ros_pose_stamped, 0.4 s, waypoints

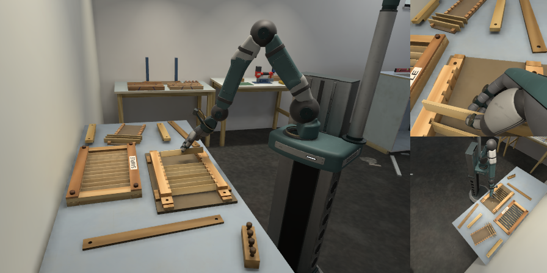R 368 -382 96, 75 -2 -66, -43 -77 -46, 2, tips 15 38 124, 21 54 125, 4 56 125. Base. Camera 1096 478 617, -66 -65 -37, -72 69 5
pose: {position: {x: 0.3681, y: -0.3816, z: 0.0956}, orientation: {x: -0.857, y: 0.312, z: -0.390, w: 0.129}}
gripper: {position: 0.0025}
thumb: {thumb_x: 0.0153, thumb_y: 0.0376, thumb_z: 0.1240}
index: {index_x: 0.0213, index_y: 0.0543, index_z: 0.1249}
middle: {middle_x: 0.0038, middle_y: 0.0559, middle_z: 0.1250}
base: {forward: 0.0000, left: 0.0000, turn_left: 0.000}

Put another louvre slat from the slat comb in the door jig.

pose: {position: {x: 0.3630, y: -0.3995, z: 0.0766}, orientation: {x: -0.856, y: 0.314, z: -0.393, w: 0.117}}
gripper: {position: 0.0000}
thumb: {thumb_x: 0.0156, thumb_y: 0.0432, thumb_z: 0.1228}
index: {index_x: 0.0205, index_y: 0.0493, index_z: 0.1234}
middle: {middle_x: 0.0043, middle_y: 0.0533, middle_z: 0.1237}
base: {forward: 0.0001, left: 0.0000, turn_left: 0.000}
